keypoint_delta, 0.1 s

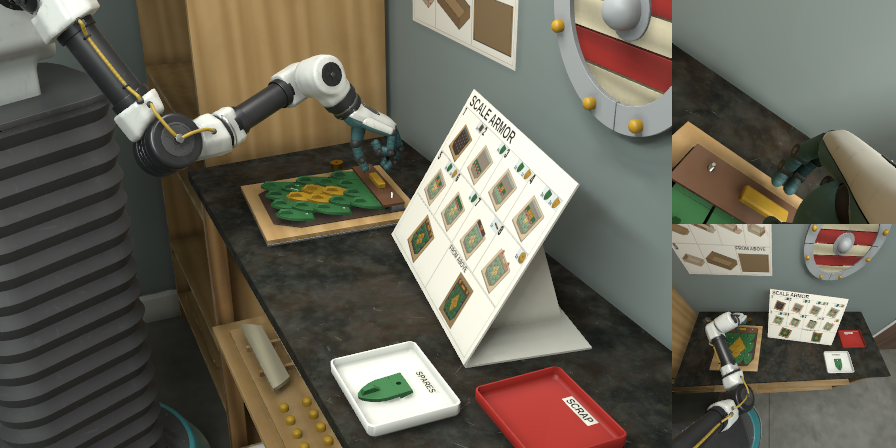R 48 672 1623, 0 100 1, 96 -1 28, 27, tips 15 26 124, 24 68 125, 7 68 125, -10 40 66, -21 39 60. Base. Camera 748, -2 44 90, 100 4 0

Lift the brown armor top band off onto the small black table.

R501506501505499500496500498t499500500i500500500m500500500r500500500l500500500 B500500500
